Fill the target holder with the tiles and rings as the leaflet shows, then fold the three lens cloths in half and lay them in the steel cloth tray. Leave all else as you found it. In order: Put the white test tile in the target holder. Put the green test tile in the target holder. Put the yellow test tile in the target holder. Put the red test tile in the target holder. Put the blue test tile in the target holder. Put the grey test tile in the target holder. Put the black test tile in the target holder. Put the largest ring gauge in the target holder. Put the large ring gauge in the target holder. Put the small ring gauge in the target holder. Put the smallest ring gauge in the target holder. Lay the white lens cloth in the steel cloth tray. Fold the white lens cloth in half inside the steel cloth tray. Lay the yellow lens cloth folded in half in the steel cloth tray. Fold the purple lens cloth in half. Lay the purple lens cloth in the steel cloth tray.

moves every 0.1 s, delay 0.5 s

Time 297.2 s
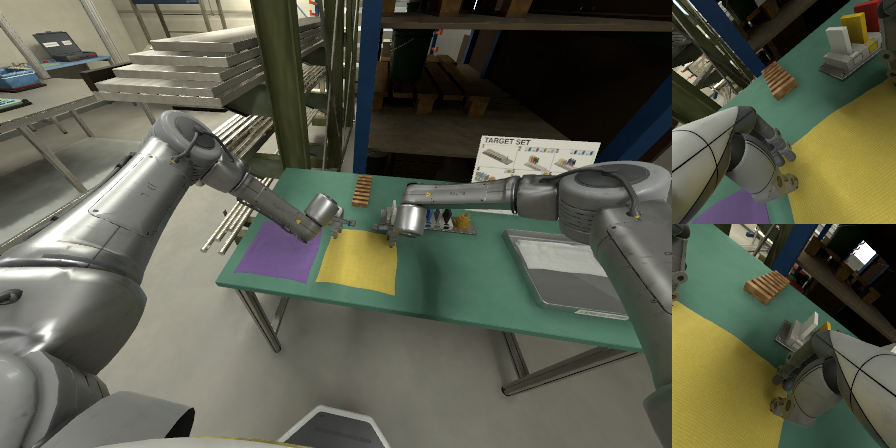C544 R549652387500600502521498598031t514526634i527573637m507571635r489543568e600552315 L499652397501600502479502402031t515474634i526428637m507426635r489456569e430545344 E510544

R500498500
R500498500499500501500
L500499500499500500500
L500499500
R500499499
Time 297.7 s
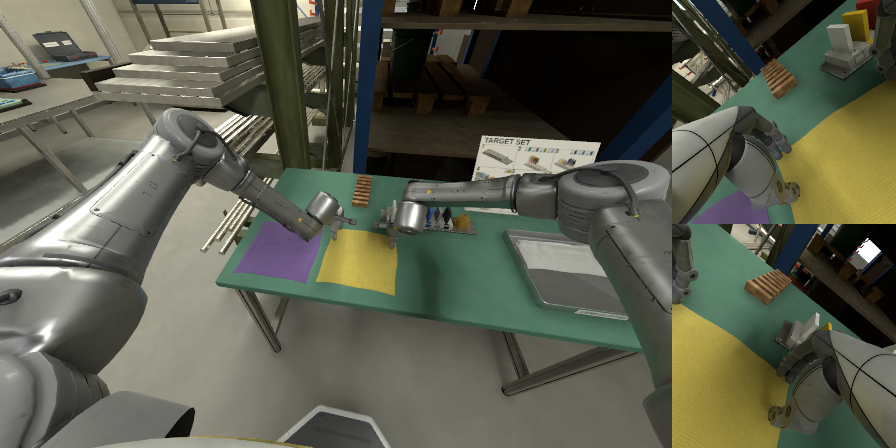C544 R549652388500600500520500598041t514522634i526580635m507579635r489543571e600551316 L499652398500600500479500402040t514478634i525421635m507421635r489456571e431544344 E510544

hold
hold
hold
R499500499 L500499498
R498501498 L500500497
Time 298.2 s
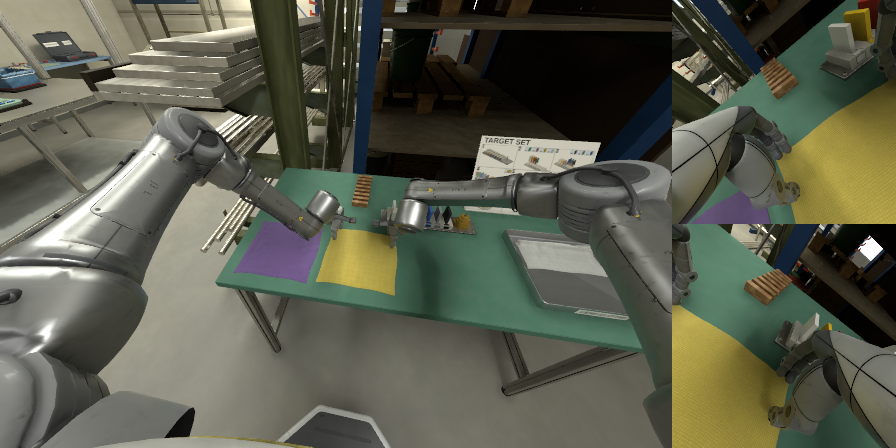C544 R549651388499600499520501598041t514522634i526580635m507579635r489543571e600551315 L499652398500600499480499402040t514478634i525421635m507421635r489456571e431544344 E510544

R497501497500500499500 L499501497
R497501497 L499501497
R497500497 L499500497
R498500497
R498500498 L500500498
R499500498 L500500498501499500500
hold
